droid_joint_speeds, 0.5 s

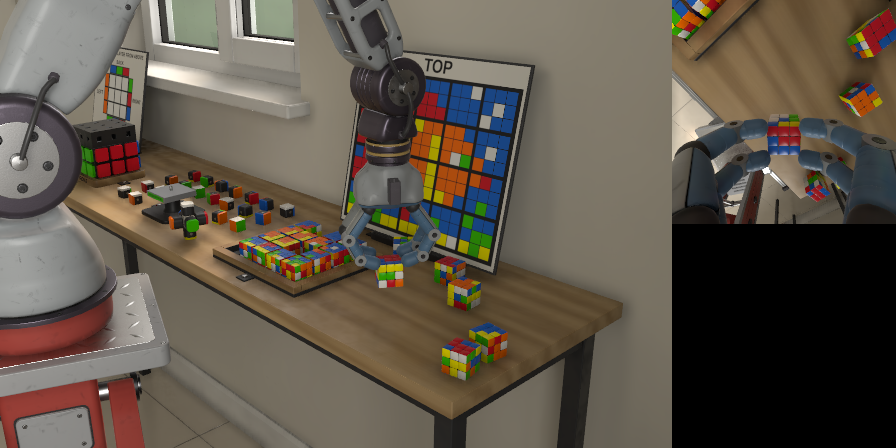R joints 82 32 122 -1 26 22, 342 -455 865, -1 -1 -100, -23 -97 1, 29, tips 18 -22 130, 18 22 130, -18 22 130, -18 -22 131. Torso joints 415. Base. Camera -568 -62 1286, 89 -31 -34, -34 -94 -2

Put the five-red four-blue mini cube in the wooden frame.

[-0.46, 0.07, -0.16, 0.02, 0.09, -1.34, 0.89, 0.000, 0.000, 0.000, 0.000, 0.000, 0.000, 0.000, 0.000, 0.000, 0.000, 0.000, 0.000, 0.000, 0.000, 0.000, 0.000]
